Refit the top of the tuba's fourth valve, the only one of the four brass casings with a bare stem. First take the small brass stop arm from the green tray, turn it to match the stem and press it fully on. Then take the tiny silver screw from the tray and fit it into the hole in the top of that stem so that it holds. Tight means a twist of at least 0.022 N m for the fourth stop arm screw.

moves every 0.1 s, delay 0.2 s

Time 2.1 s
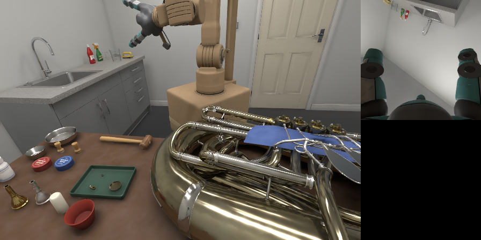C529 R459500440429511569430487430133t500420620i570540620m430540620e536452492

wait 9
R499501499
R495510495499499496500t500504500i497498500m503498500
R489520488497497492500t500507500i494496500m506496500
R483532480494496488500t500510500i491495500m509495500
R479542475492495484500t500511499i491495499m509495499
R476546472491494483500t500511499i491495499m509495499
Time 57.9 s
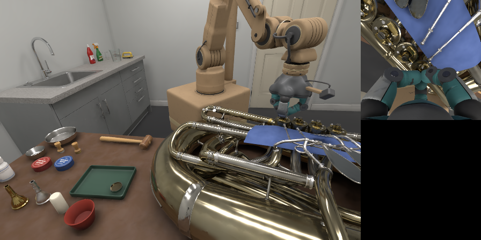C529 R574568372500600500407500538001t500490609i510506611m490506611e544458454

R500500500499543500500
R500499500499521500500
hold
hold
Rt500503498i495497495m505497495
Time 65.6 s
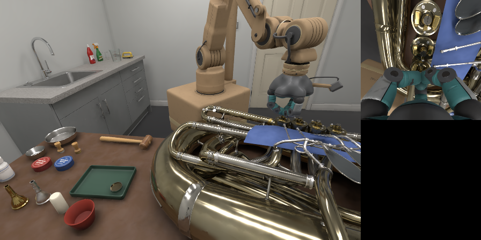C529 R574568371500600500406499466000t500490608i509505609m491505609e544458454

R500499501500555500500
R500500500500555500500
R500500500500556500500t500502499i497498497m504498496
R500500500499552500500t500501500i498499499m502499498
R500500500499532500500i499499499
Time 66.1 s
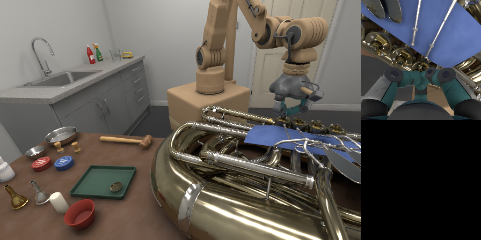C529 R574568371499600500424500565000t500490608i509505609m491505609e544458454

R500500500500512500500t500501499m502499498
Rt500501499
hold
R500499501
Rt500499500i500500499m501500499
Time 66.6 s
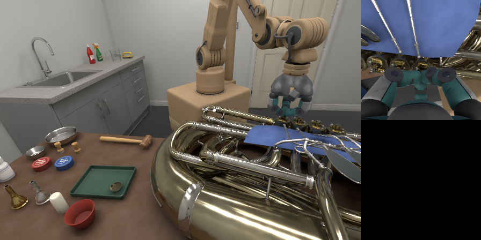C529 R574568371499600500446500584000t500490609i509505610m491505610e544458454

R500498500t500495500i503502501m498501501
Rt500493500i505503502m496502502
R499498500500496500500
R499498500500477500500
R500499500500457500500t500499501i501501501
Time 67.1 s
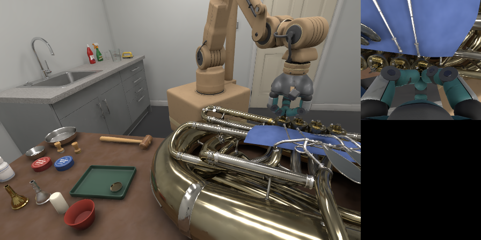C529 R574567371499600500444500583009t500484609i513507611m488507611e544458455

R500500500500447500500
R500500500500449500500
R500499501500468500500
hold
hold
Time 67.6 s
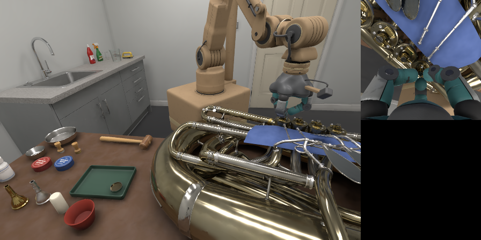C529 R574567372499600499402500518011t500483610i514508612m487508612e544458455

R500500500500500500500
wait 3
R499500500501496500500
R499501500501476500500
R500500499500455500500
R500500500500445500500
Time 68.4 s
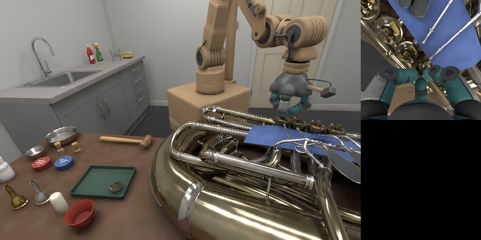C529 R574567372499600500400499510011t500483610i514508612m487508612e544458455

R500500500500443500500
R500500500500443500500
R500499500500443500500
R500499500501443500500
R500500500501443500500
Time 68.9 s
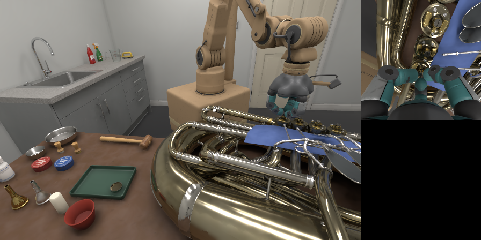C529 R574568371500600499440499420011t500483610i514508612m487508612e544458455

R500500500500443500500
R500500500500443500500
R500499501500443501500
R500500500500443501500
R500500500500443500500
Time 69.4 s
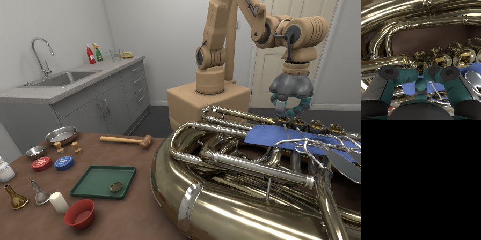C529 R574567371500600499541500409011t500483610i514508612m487508612e544458455

R500500500501443500500
R500499500501443500500
R500499500500443500500
R500500500500443500500
R500500501500443500500
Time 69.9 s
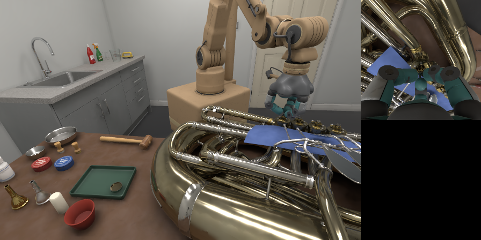C529 R574567371500600500600500492011t500483610i514508612m487508612e544458454

R500500500500443500500
R499499500500443500500
R499499500500442500500
R500500501500446500500
R500502501500467500500
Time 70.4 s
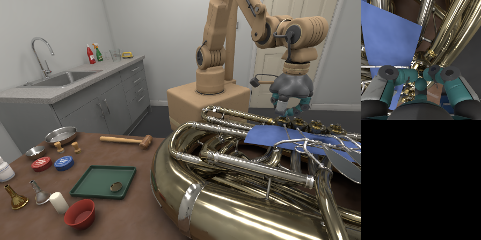C529 R574567371500600500554500584011t500483610i514508612m487508612e544458454

R500503500500488500500
hold
R500501500
hold
hold
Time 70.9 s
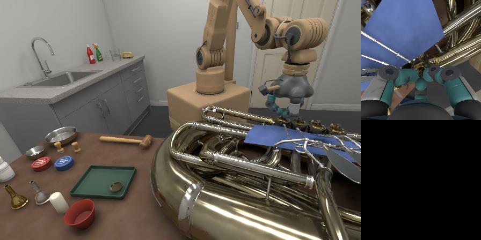C529 R574568371500600500516500599011t500483610i514508612m487508612e544458454

Rt500502500m501499499
Rt500505500i497498499m504498498
hold
Rt500505500
Rt500504499i496498498m504498498
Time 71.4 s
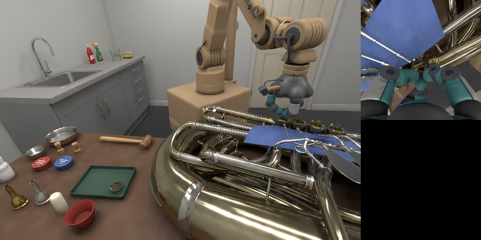C529 R574568371500600500517500599007t500486610i513507612m488507611e544458454

Rt500504499m500500499
Rt500503498i498499499
Ri496498496m504498496
Rt500502498m505497495
Rt500503497i495497495m506496494
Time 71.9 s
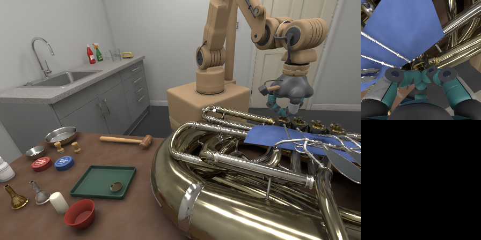C529 R574568371500600500517500599002t500491609i510506611m489506611e544458454

R500499500500504500500m507496494
R500499500500522500500i494497494m507496493
R500500500499541500500t500504496i493496493m508496492
R500500500499551500500
R500499500500553500500t500505495i492496492m509495491
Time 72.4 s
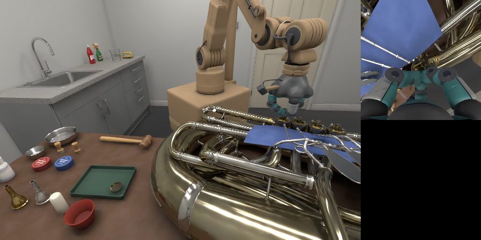C529 R574568371500600500538500592001t500491609i510506611m490506611e544458454

R500499500500553500500
R499500500500553500500i491495491m510494490
R499500500500552500500t500506494i491495490m510494489
R500499500500552500500i490494489m510494488
R500499500500553500500t500507493m511494487
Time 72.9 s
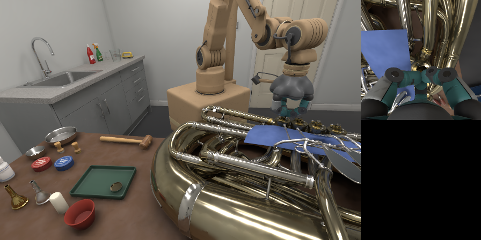C529 R574568371499600499600501510001t500491609i510506611m490506611e544458454

R500500500500553500500
R499500500500553500500i489494487m512493486
R499500500499553499500
R499500500499553499500
R500499500500552500500
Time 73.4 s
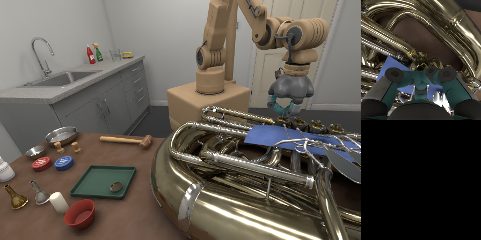C529 R574569371499600500570500429001t500491609i510506611m490506611e544458454

R500499500500552500500
R500500500500553500500
R499500500500553500500
R500499500500553500500
R500499500499553499500
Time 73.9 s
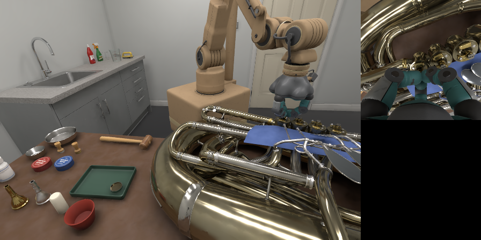C529 R574569371499600500470500405001t500491609i510506611m490506611e544458454

R499499500499552499500
R499500500500553500500
R500500500500553500500
R500500500500553500500
R500500500500553500500
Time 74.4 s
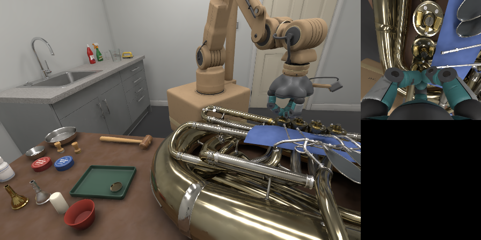C529 R574568371500600500407500463001t500491609i510506611m490506611e544458454

R500500499500553500500i490494489m510494488
R499500499499553500500i489494488m511493487
R499500499499553500500t500508492i489493487m512493486
R500500499500549500500
R500500499500531500500
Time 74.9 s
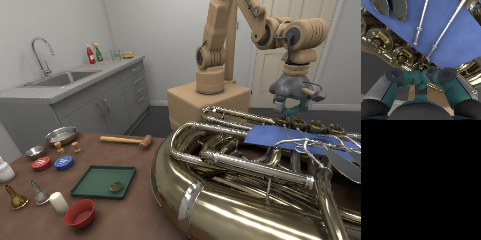C529 R574568372500600499418500558001t500491609i510506611m490506611e544458454

hold
hold
R499500499500500500500
Rt500506494i492495490m509494489
R499499499t500502498i497498497m503498497
Rt500499500i501500500m499500500
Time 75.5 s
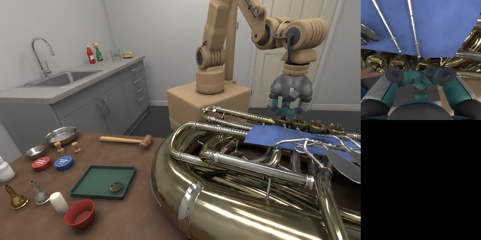C529 R574568372500600500445500584001t500491609i510506611m490506611e544458454

R500498499
R500498500t500498501i501501501
R500497501t500497500i502501501m499501500
R500497500t500496500i503502501m498501501
R500498500t500494500i504502502m496502502
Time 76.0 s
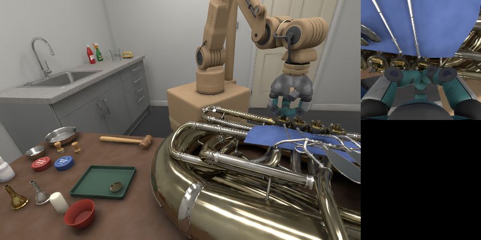C529 R574568371500600500445500584004t500489610i511506611m489506611e544458454

Ri502501501m497502501
hold
hold
R500496500t500499500i501501500
R500490501t500495500i505503497m495503497
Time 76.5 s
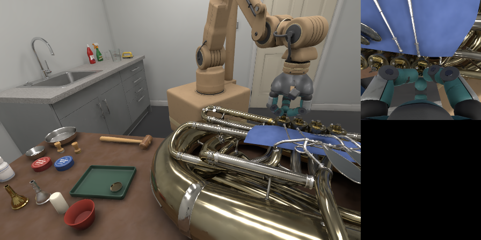C529 R574567371500600500445500583012t500483610i514508612m486508612e544458455

R499478503497498499500t500492500i509505498m492504498
R497468507494496498500i508505498m492504498
R495464514488492497500t500495500
R493465519483489495500
R492469522480488495500
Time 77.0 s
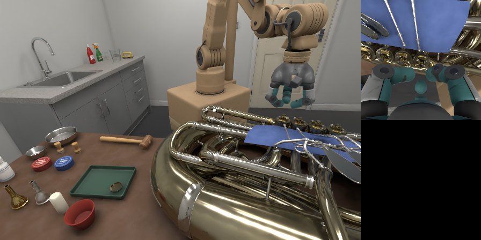C529 R573557373502600493441506581027t500476610i520512610m480512610e539453468

R492476521479488496500
R494485515484490497500
R496491510490494498500
R498496504495497499500
R500499501498499500500
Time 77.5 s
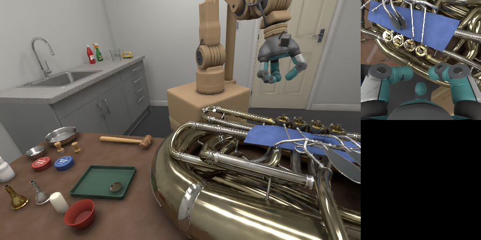C529 R569543383513592463428535560031t500474610i522513610m478513610e529453496

R500500500
hold
hold
hold
hold
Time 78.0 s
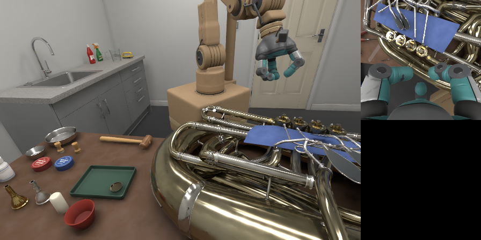C529 R569543384514591461428536559031t500474610i523513610m478513610e528453497

hold
hold
hold
hold
hold
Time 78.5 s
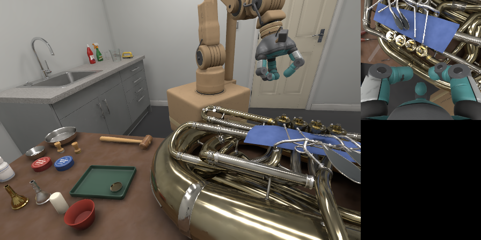C529 R569543383514591461428536559031t500474610i523513610m478513610e528453497

hold
hold
hold
hold
hold
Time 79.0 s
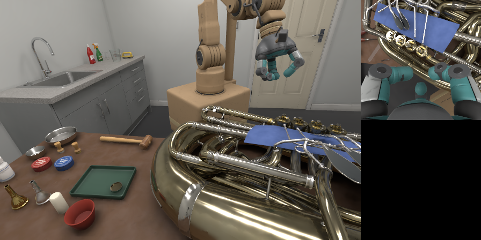C529 R569543383514591461428536559031t500474610i523513610m478513610e528453497

done
